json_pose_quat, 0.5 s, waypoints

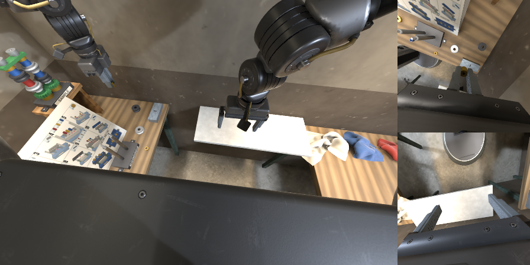R 375 -97 298, 0 0 -100, 0 100 0, 110. L 517 420 310, 0 0 -100, 99 15 0, 15. Base. Camera 115 7 700, 48 6 -88, 12 -99 0
{"right": {"position": [0.375, -0.097, 0.298], "rotation": [0.000, 0.000, -1.000, 0.000], "gripper": 0.110}, "left": {"position": [0.517, 0.420, 0.310], "rotation": [0.001, -0.651, -0.759, -0.001], "gripper": 0.015}, "base": [0.000, 0.000, 0.000]}

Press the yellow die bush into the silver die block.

{"right": {"position": [0.375, -0.096, 0.298]}, "left": {"position": [0.514, 0.423, 0.310], "rotation": [0.000, -0.650, -0.760, -0.002], "gripper": 0.000}, "base": [0.000, 0.000, 0.156]}
